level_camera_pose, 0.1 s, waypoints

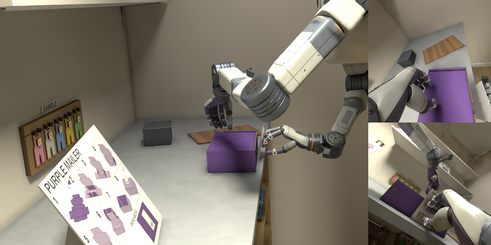R 247 494 1583, -87 47 16, -46 -88 8, 16, tips 15 32 125, 21 62 125, 4 62 125, -12 63 121, -28 65 109. L 114 407 1612, 15 99 3, 37 -3 -93, 33, tips 15 -23 124, 21 -71 125, 4 -71 125, -12 -72 121, -27 -74 109. Base. Camera 1335, -2 23 97, 100 8 0
R562623646413547516454412508016t500500500i500500500m500500500r500500500l500500500 L528602653515599503537497407033t500500500i500500500m500500500r500500500l500500500 B500500500

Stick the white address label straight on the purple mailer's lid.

Rt500500499m501500500r499500500 L531599652518598505553494415034t500501500
